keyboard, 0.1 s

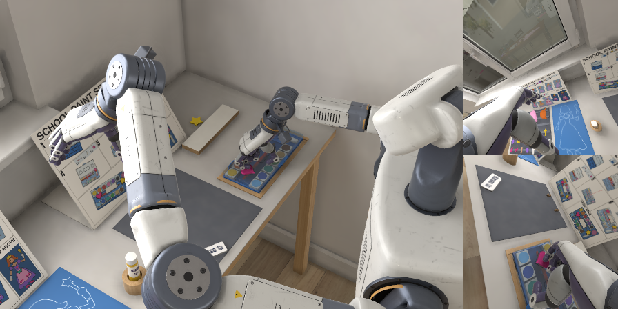R 64 1277 1281, 19 98 2, -98 19 -10, 27, tips 16 18 107, 16 76 107, 6 44 74, -10 40 66, -22 39 59. L -252 792 828, 0 100 0, 98 0 -21, 96, tips 15 12 123, 21 -106 124, 4 -106 125, -13 -107 122, -28 -104 102. Base. Camera 1310, -1 69 72, 100 1 0

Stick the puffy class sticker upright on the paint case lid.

R> f2
